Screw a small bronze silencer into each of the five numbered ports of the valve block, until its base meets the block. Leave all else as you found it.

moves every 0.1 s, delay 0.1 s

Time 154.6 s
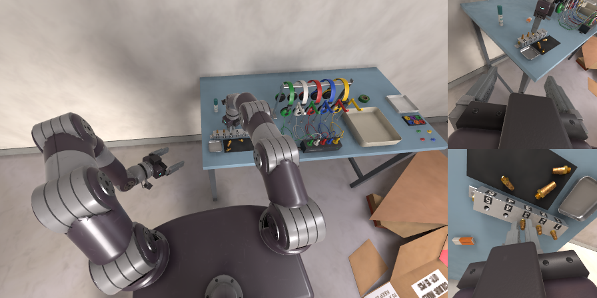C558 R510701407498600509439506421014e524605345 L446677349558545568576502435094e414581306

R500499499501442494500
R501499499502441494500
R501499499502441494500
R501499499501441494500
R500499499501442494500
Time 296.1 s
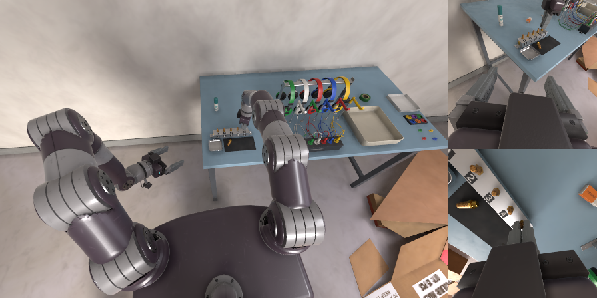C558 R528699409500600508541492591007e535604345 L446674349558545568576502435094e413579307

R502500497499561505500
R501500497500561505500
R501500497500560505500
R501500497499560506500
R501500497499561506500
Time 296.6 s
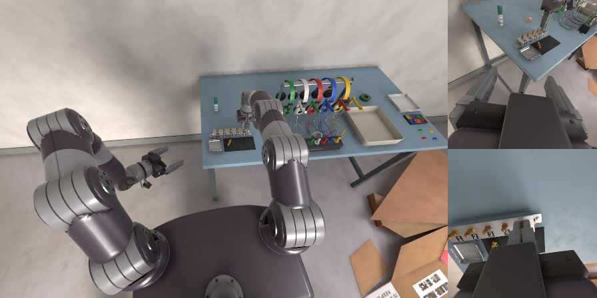C558 R528699409500600509600499504007e534604345 L446674349558545568576502435094e413579307

R501500497499561506500
R501500497500561505500
R500500497500561506500
R500500497500560506500
R500500497500561506500
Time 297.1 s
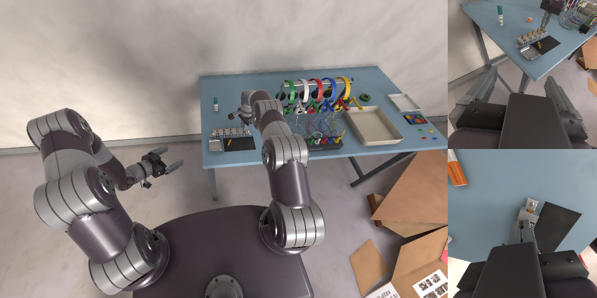C558 R528699409500600508548507413007e535604345 L446674349558545568576502435094e413579306

R500500497500561505500
R500500498500561505500
R500500498500560506500
R500500498500560506500
R500500498500554505516
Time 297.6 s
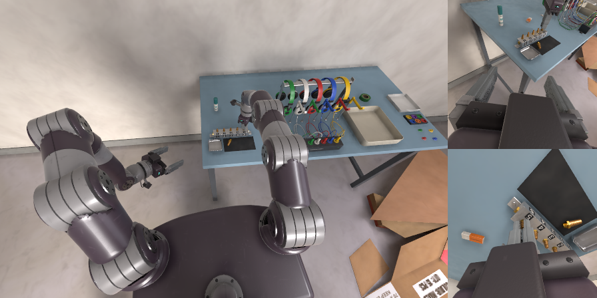C558 R528699409500600508443506418007e535604346 L446674349558545568576502435094e413579307

R500500498500536503500
R500499499500517501500
R500499499500508500500
R501499499500507500500
R501499499500507500500
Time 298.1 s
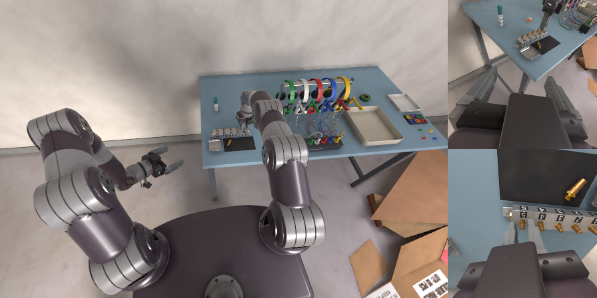C558 R528699409500600507407503463023e535604346 L446674349558545568576502435094e413579307

R501499499500506501500
R500499500500506501500
R500499503500507501500e500499506 Le500500500
R501498501500506501500
R502499497500504502500
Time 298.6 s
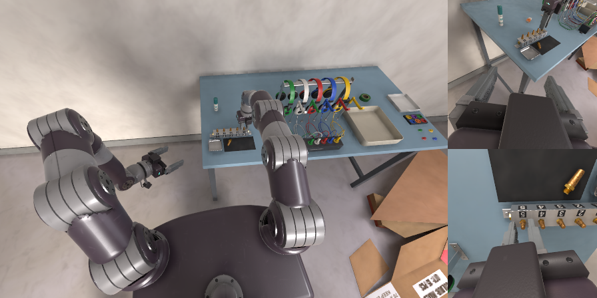C558 R528700409500600507403501474023e535605347 L446675349558545568576502435094e413579307

R501500496500502501500
hold
hold
hold
hold
R500499499500479498500
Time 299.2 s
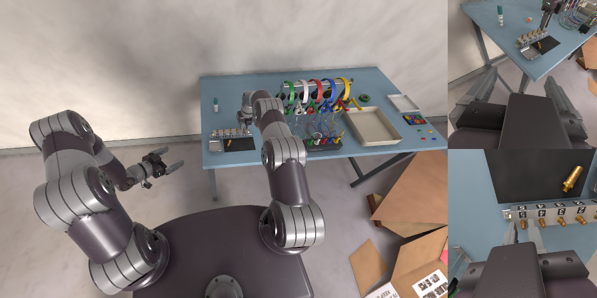C558 R529701409499600507402500478023e535604347 L446675349558545568576502435094e413580307

R500499499501458497500
R500499499501449497500
R501500499501449497500
R501500500501449496500
R500500500501449496500
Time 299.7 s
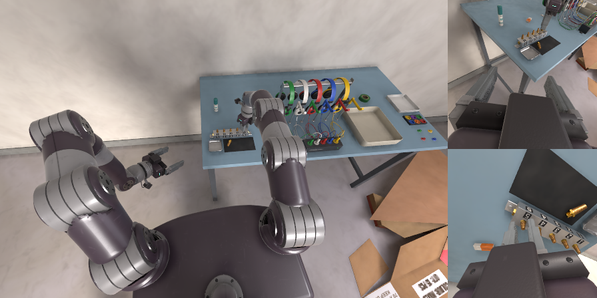C558 R529701409498600507437504423023e535604347 L446675349558545568576502435094e413580307

R499499499501449496500
R500500499501449496500
R500500499501449497500
R500500499501449497500
R500500500501449496500
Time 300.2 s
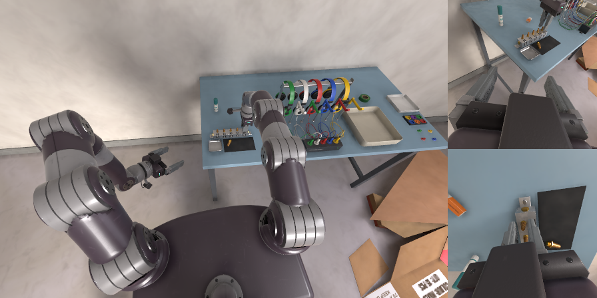C558 R528701409498600507525507403023e535605347 L446675349558545568576502435094e413580307

R500500500502449496500
R499500500502449496500
R499500500501449496500
R499500500501449496500
R500501500501449496500
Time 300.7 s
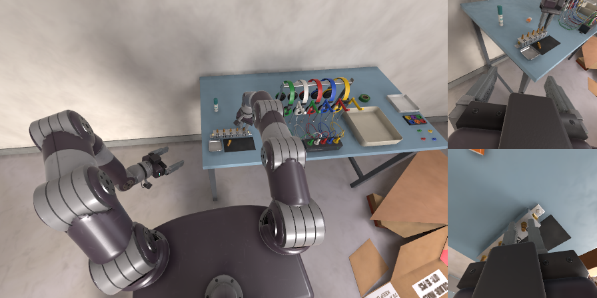C558 R528702410497600507596505471023e535606347 L446675349558545568576502435094e413580307

R500501500502448496500
R499501500502452497500
R499500500501470498500
hold
R501499499500498500500
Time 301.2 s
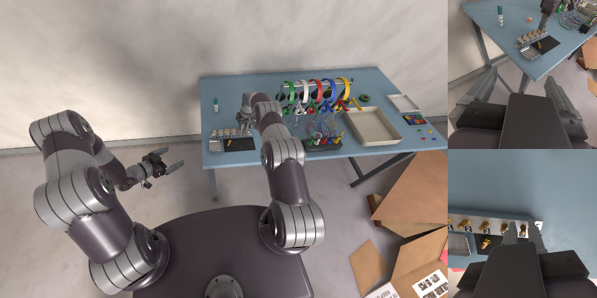C558 R527703410497600507591500542023e535608347 L446675349558545568576502435094e413580307

hold
hold
R500501498501502500497
R500503497501504500500
R500503497501503500480
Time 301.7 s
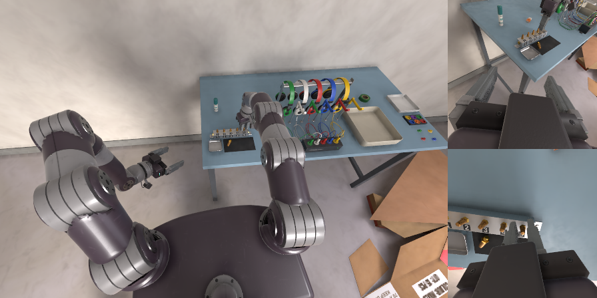C558 R528703410497600508590500543020e535608347 L446675349558545568576502435094e413580307

hold
hold
R500500498500501500500
R501500498500506500500
R501500498500512501500
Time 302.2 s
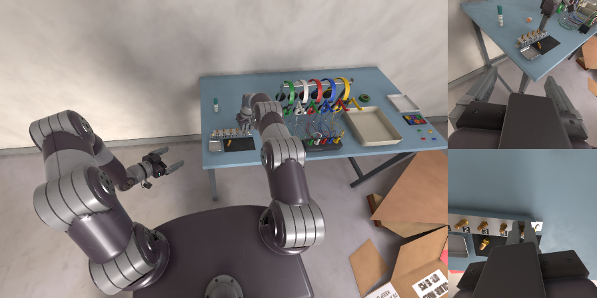C558 R528704410497600509593499538011e535607347 L446675349558545568576502435094e413580307

R501500498500514501500
R501500498500514500500
R500499499500500500500
hold
hold
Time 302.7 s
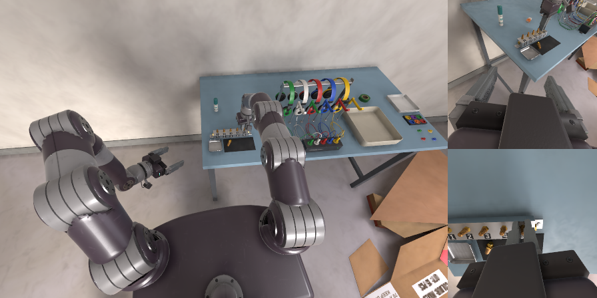C558 R528703410497600509596500529011e535607347 L446675349558545568576502435094e413580307

hold
hold
R501499499500501500511
hold
hold
hold
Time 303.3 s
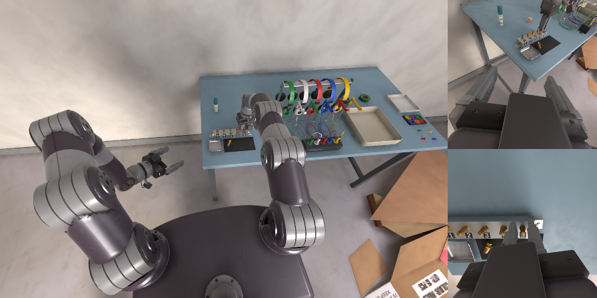C558 R528704410498600509596500528022e535607347 L446675349558545568576502435094e413580307

hold
R500495499
R500490499500500500504
R500481498501500500500
R500474496502500500514
R501468492505500501500
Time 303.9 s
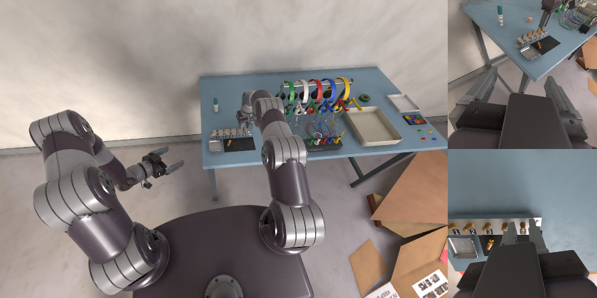C558 R528698410498599510596499528039e535603346 L446675349558545568576502435094e413580306

R501465488508499501515
R502464484510500501500
R502466482511500501515
R502470482512500501500
R501475483511500501510
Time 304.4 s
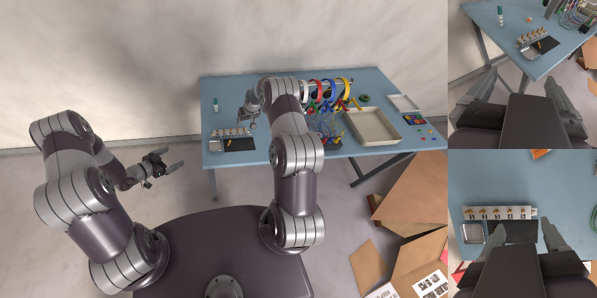C558 R529680403495595529596496528070e536575336 L446675349558545568576502435094e413580307

R501481485510500501500
R501486488508500501500
R501492492505500500500
R501496496502500500500
hold
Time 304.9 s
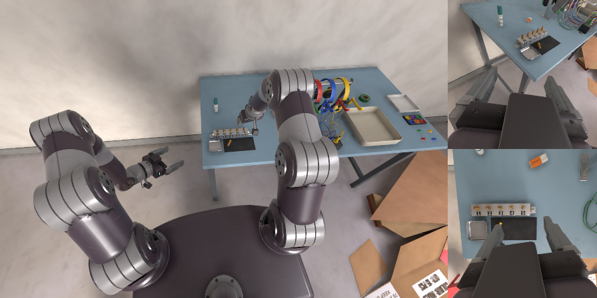C558 R529673398495591541596493527080e537567329 L446675349558545568576502435094e413580307

hold
hold
hold
hold
hold
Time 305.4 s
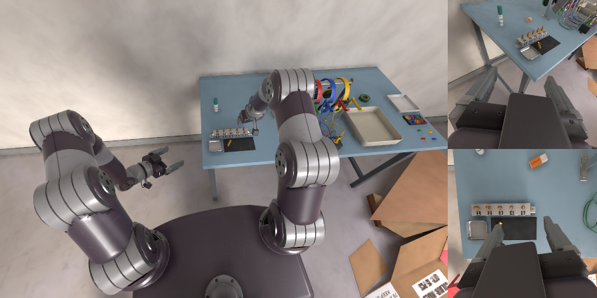C558 R529673398494591541596494527080e537567329 L446675349558545568576502435094e413580307

hold
hold
hold
hold
